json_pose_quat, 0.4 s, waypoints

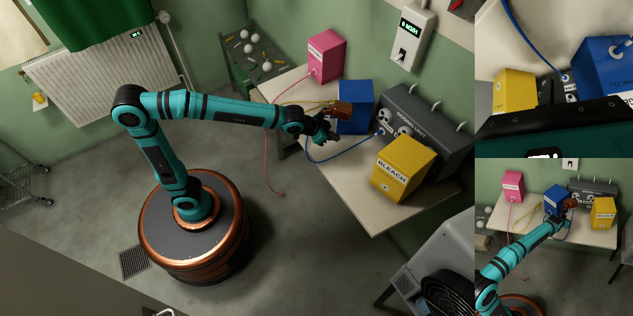R 750 -77 903, 73 -5 -68, 6 100 0, 3. Base. Camera 434 -787 1888, -6 59 -80, 97 -15 -19
{"arm": {"position": [0.750, -0.077, 0.903], "rotation": [0.397, 0.028, 0.917, -0.014], "gripper": 0.003}, "base": [0.000, 0.000, 0.000]}

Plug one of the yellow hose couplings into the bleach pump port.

{"arm": {"position": [0.759, -0.139, 0.903], "rotation": [0.421, -0.055, 0.905, 0.035], "gripper": 0.006}}
